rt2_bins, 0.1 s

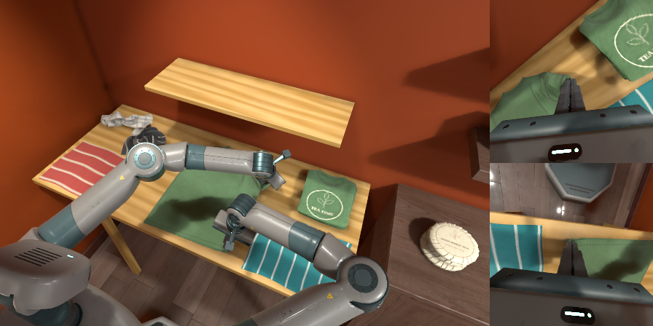R 464 -154 35, 0 21 -98, 0 98 21, 2. L 771 -206 77, 53 -5 -85, -41 -89 -21, 2. Base. Camera 44 -395 983, 62 27 -74, 41 -91 2

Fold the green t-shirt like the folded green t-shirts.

0 128 128 128 128 128 128 255 128 128 128 128 128 128 255 128 128 128
